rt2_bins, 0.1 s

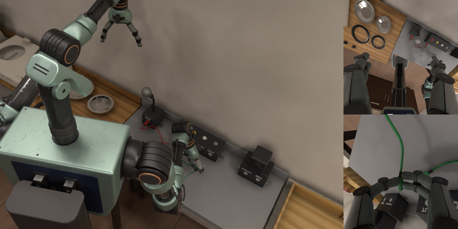R 407 -391 59, -19 -45 -87, 79 46 -41, 3, tips 0 -11 128, 12 9 130, -12 10 130. L 623 10 534, 0 0 -100, 0 -100 0, 126, tips 0 75 145, 12 -74 147, -12 -74 147. Base. Camera -461 -329 1327, 68 7 -73, 17 -98 7

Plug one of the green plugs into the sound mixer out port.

0 132 126 128 125 137 138 255 128 128 128 128 128 128 128 128 128 128 128 128 128 128 128 0 128 128 128 128 128 128 128 128 128 128 128 128
